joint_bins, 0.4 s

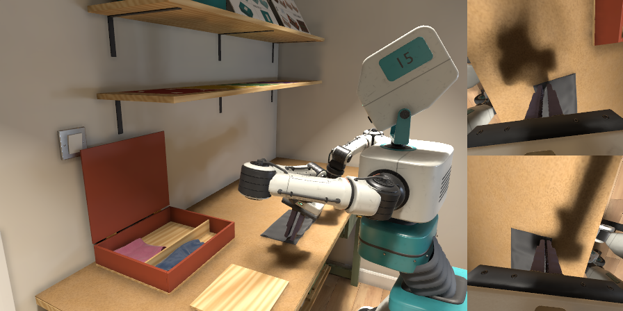R joints 93 46 -94 136 73 -80 -6, 377 -119 29, 30 12 -95, -94 -12 -31, 4. L joints 103 43 -104 141 73 -79 16, 355 130 30, 32 -5 -95, 94 12 31, 12. Torso joints 254. Base. Camera -179 1091 596, 62 -75 -25, -77 -63 -1

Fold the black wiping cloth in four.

128 129 128 130 128 128 129 33 128 128 128 130 128 127 130 32 128 128 128 128
